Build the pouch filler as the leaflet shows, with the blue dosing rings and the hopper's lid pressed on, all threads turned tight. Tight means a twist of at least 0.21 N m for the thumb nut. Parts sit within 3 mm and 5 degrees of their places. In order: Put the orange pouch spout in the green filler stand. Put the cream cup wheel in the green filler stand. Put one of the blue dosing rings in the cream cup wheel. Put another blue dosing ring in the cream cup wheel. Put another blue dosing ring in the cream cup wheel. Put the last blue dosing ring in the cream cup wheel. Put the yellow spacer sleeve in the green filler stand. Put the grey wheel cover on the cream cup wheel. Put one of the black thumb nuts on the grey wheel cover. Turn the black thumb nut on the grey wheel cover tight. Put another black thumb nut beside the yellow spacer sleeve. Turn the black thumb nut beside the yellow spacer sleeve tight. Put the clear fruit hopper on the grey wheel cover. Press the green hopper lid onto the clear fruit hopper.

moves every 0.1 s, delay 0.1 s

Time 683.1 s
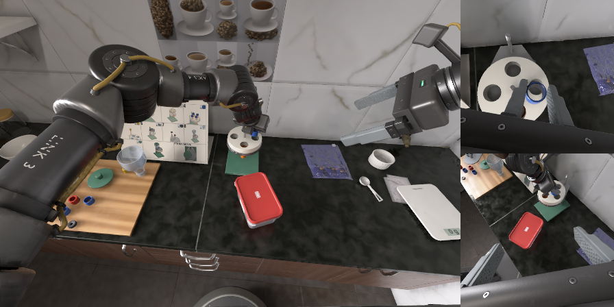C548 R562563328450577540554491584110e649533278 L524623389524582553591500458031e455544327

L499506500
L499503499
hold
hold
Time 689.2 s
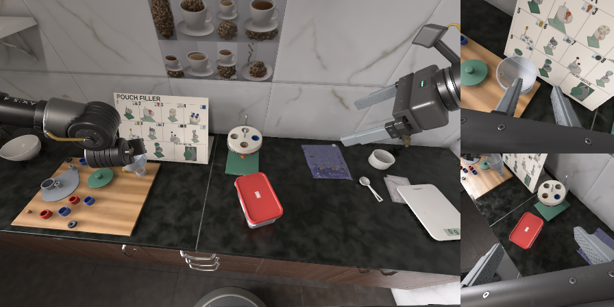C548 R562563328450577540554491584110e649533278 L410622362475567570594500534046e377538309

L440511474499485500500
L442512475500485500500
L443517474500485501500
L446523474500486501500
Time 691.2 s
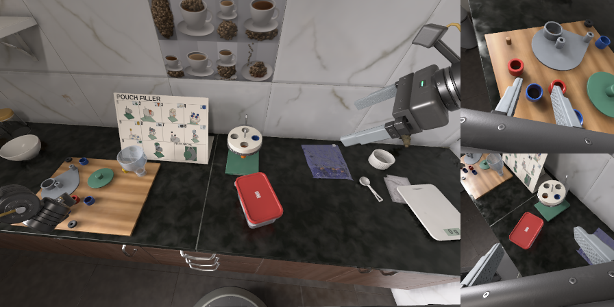C548 R562563328450577540554491584110e649533278 L343661328439567543558500582046e347566268

L495509503
L494515503
L496518503
L498517502
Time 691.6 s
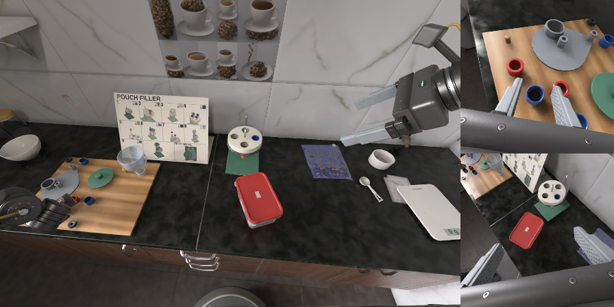C548 R562563328450577540554491584110e649533278 L341665329439567542558500582046e348567269

L500512501
L500506499
hold
hold
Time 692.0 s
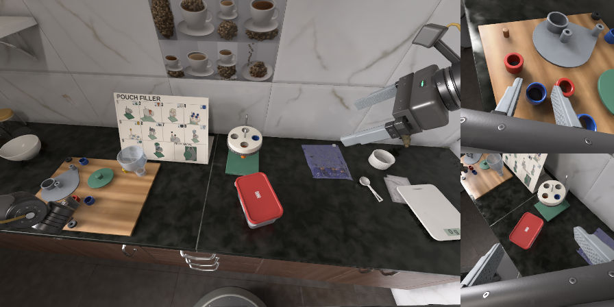C548 R562563328450577540554491584110e649533278 L341669330439567543558500582046e349569271

L500500500500500500460
L500500500500500500460
L500500500500500500460
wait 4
L500500500500500500467
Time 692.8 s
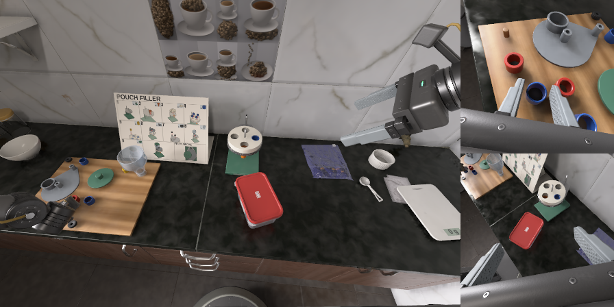C548 R562563328450577540554491584110e649533278 L341669330439567543558500582033e349569271

hold
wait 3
L500497500
L501492501
L504483503500501500500
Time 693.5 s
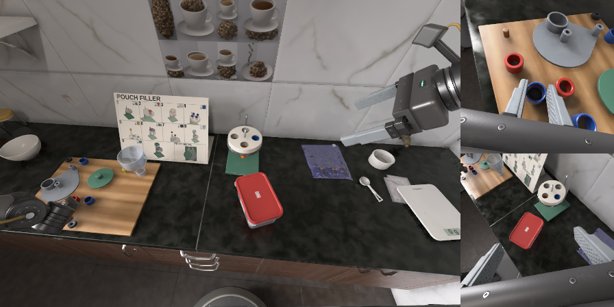C548 R562563328450577540554491584110e649533278 L341668330440567543558500582030e349569270

L509474506500502500500
L518467512500504499500
L528462518500507499500e501485506
L535461523499509499500e504486514
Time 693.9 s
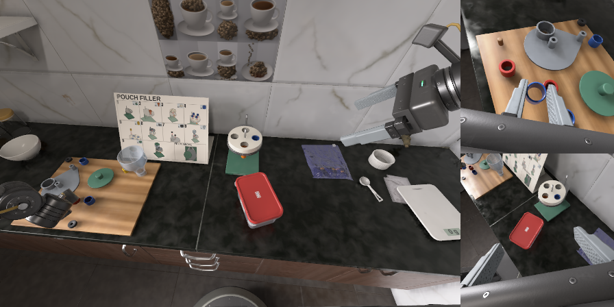C548 R562563328450577540554491584110e649533278 L346659333442568545561500579030e348566269

L539460526499509500500
L542461527498510499500
L543462527499510499500
L543464526499510499500
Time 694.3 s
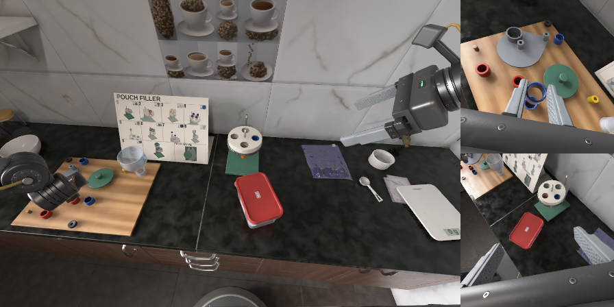C548 R562563328450577540554491584110e649533278 L362642343450569552572500569030e351560278

L545464526499510499500e519478538
L545464526498510500500e526467542
L546465526498511500500e529457542
L549469527498511500500e531459536
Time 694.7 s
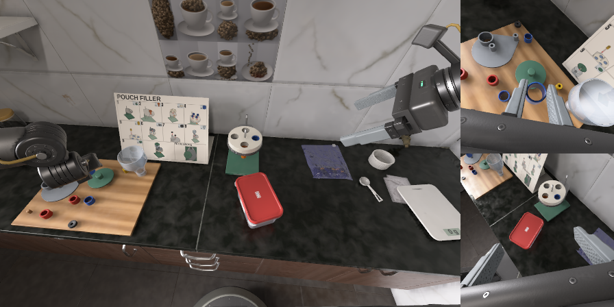C548 R562563328450577540554491584110e649534278 L378630352457570557580500560030e357553288

L551475526498512499500e530470532
L554481527498512499500
L556488527499513499500
L557492527499513499500
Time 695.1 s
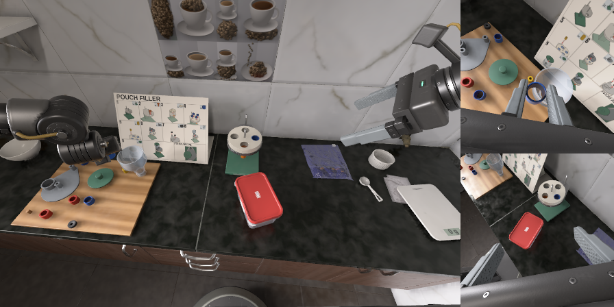C548 R562563328450577540554491584110e649533278 L397621362467572561588501547030e368541301

L558494526498513499500
L558493525498513499500e533494524
L559494524498513499500e534495523
L559494523499512499500e536495522
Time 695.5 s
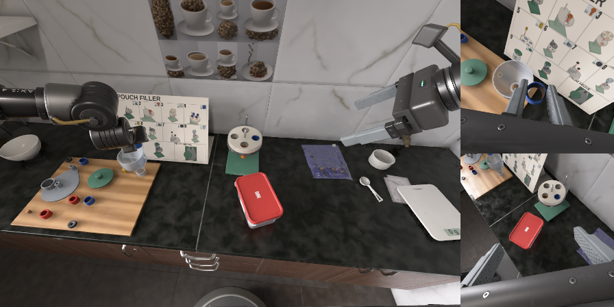C548 R562563328450577540554491584110e649533278 L419618372478574564595501532030e380539311

L559495523499512499500
L560495522499512499500
L559495521498512499500
L560495520498511499500
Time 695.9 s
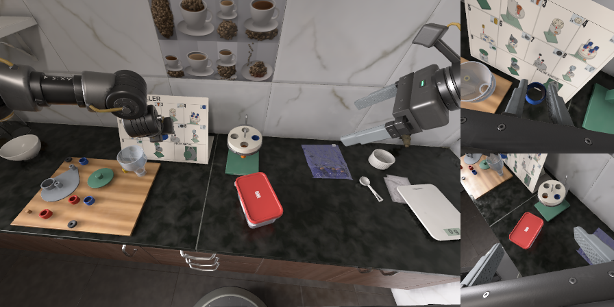C548 R562563328450577540554491584110e649533278 L441616381489575565599501516030e394538320

L560495520498511500500
L561496518499511500500
L561496518499511500500
L560497517499511499500
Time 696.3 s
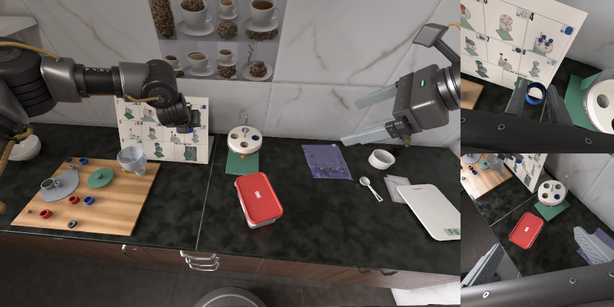C548 R562563328450577540554491584110e649533278 L464615388498577564600501502030e410538326

L560497516498511499500
L560497515498510500500
L561498514498510500500
L562500514499510500500
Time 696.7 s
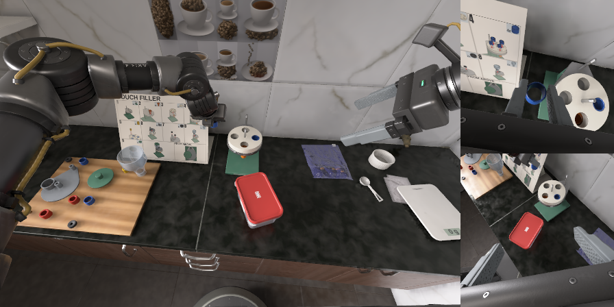C548 R562563328450577540554491584110e649533278 L488614394507579561599501488030e427540329

L560503513499509500500
L556510511499508500500
L548518509499507500500
L531526506500505500500
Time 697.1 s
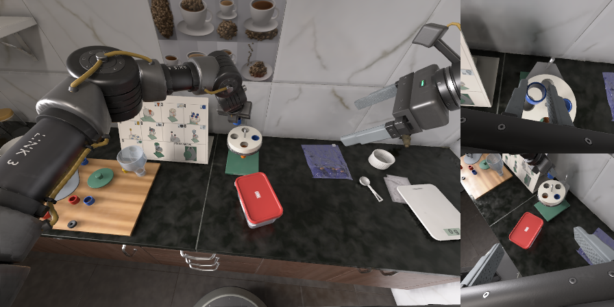C548 R562563328450577540554491584110e649533278 L512617400514580558597500475030e451545329

L515529503
L502524501
L499516500500500500500
L498507500
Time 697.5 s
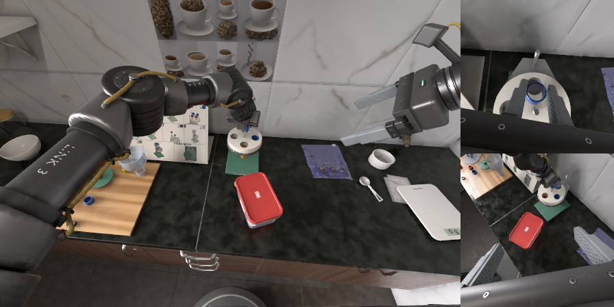C548 R562563328450577540554491584110e649533278 L516626401516580558596501473030e456552328

hold
hold
hold
hold
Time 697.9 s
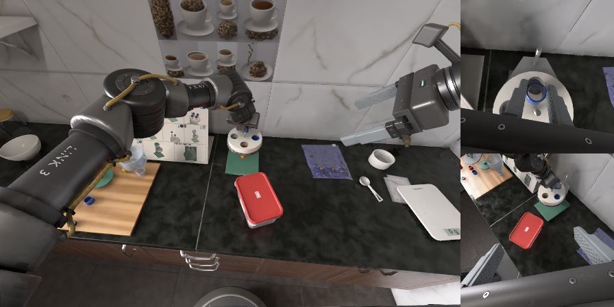C548 R562563328450577540554491584110e649533278 L516627400515580558596501473030e456552328

hold
hold
L499499500
hold
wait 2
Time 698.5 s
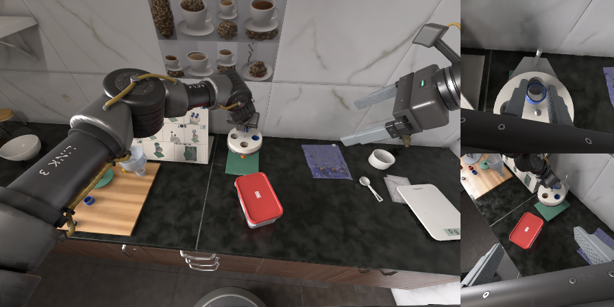C548 R562563328450577540554491584110e649533278 L516627401515580558596501473030e456552328

hold
L500500502
L501501504
L502501506
L502501507
L501501506500501500500
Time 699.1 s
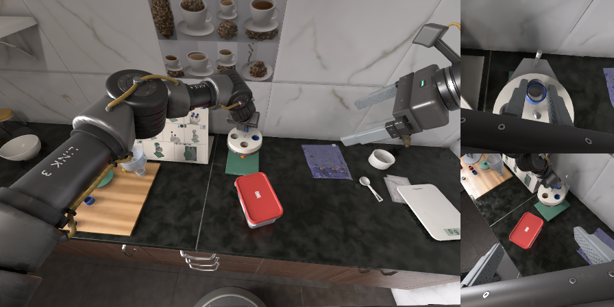C548 R562563328450577540554491584110e649533278 L516627402515580558596501473030e457553328

L501502505
L501503504
L501505502
L500505502502500499500
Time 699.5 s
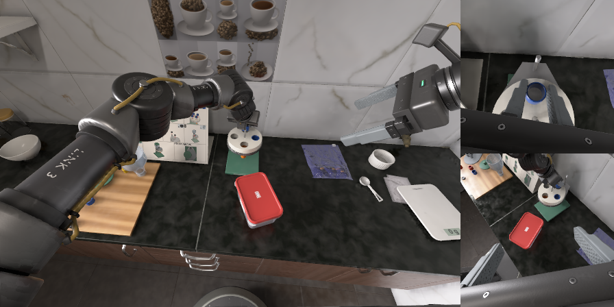C548 R562563328450577540554491584110e649533278 L517627404516580557596501472030e459554327

L500503502505500498500
L499502501509500497500
L499501499512500497500
L498501498514500496500
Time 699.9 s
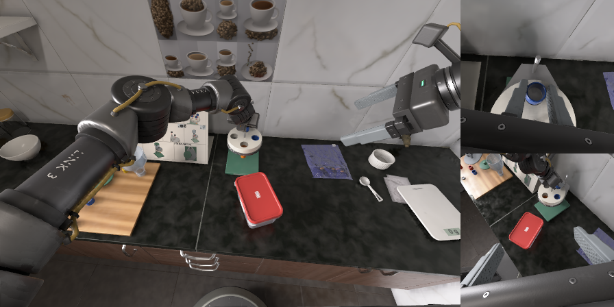C548 R562563328450577540554491584110e649533278 L517629405517577562596500473030e457556328

L499502498510500497500
L499504498505500498500
L500506499
L500507499
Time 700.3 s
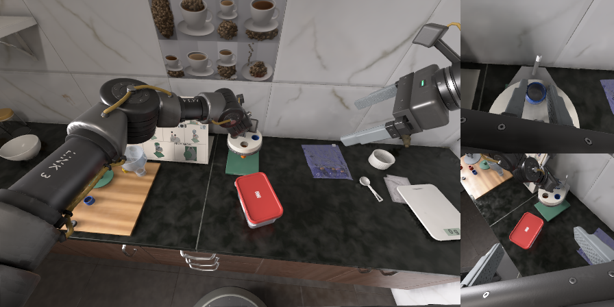C548 R562563328450577540554491584110e649533278 L517630404520567571596500473030e451557329

L500506499e504500499
Le502498500
hold
hold
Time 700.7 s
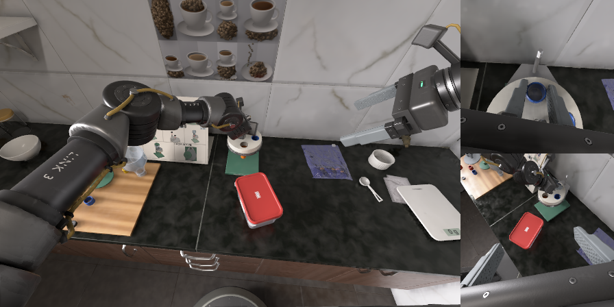C548 R562563328450577540554491584110e649534278 L516632404520567572596500473030e451558329

hold
hold
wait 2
L501500499
hold
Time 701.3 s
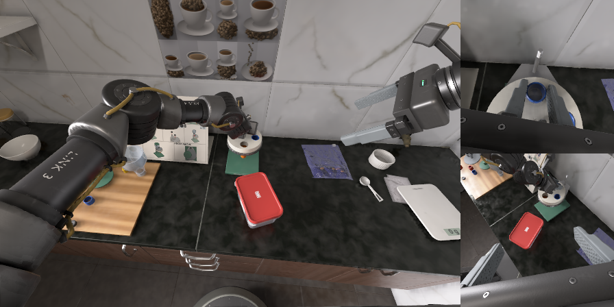C548 R562563328450577540554491584110e649533278 L516632404520567572596500473030e451558329

hold
hold
L500500500500500500510
L500500500500500500508
hold
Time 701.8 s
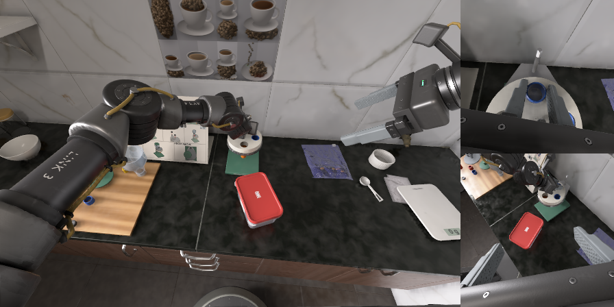C548 R562563328450577540554491584110e649533278 L517632404520567572596500473035e451558329

hold
hold
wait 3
L500492500
L499483500
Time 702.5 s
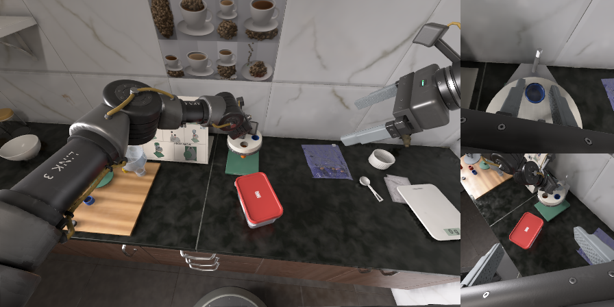C548 R562563328450577540554491584110e649533278 L517632404520567572596500473038e451558329

L498469499
L493460497500499500508
L478459491500497500500
L461467484500494500500
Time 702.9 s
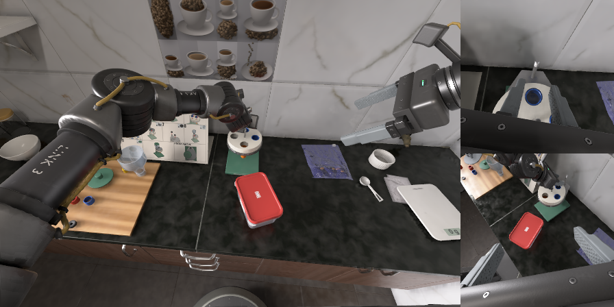C548 R562563328450577540554491584110e649533278 L516622403520567572596500473043e449551329

L446481479500492500500
L440491477500492500500
L439500477499491500500e455490498
L440503477499491500500
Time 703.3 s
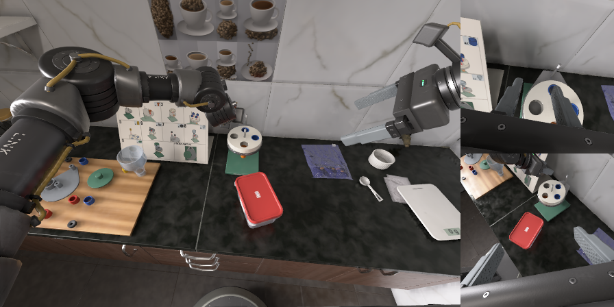C548 R562563328450577540553491584110e649533278 L499613396514566573598500481046e433543330

L440505477499490501500
L439506476499490501500
L439506476500490501500
L439507476500489500500e463499490
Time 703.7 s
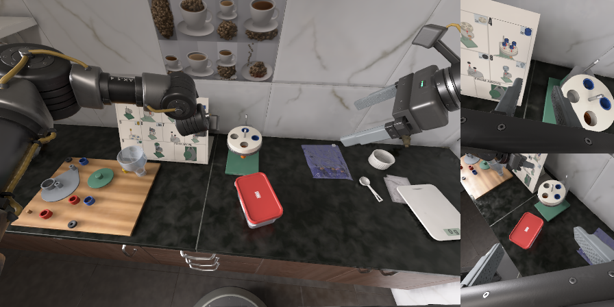C548 R562563328450577540553491584110e649534278 L476614387505567574600500493046e416542328

L439508476499489500500e465497489
L439507476499488500500e465497487
L439508475499488500500e467497487
L439508475500488501500e473490487
